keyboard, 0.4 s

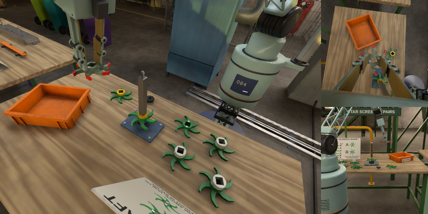R -220 241 479, -23 95 19, 58 -2 81, 46. Base. Camera 1320, 5 68 74, 100 -8 0

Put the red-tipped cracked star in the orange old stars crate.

> a81 f47 w13 q10 x20
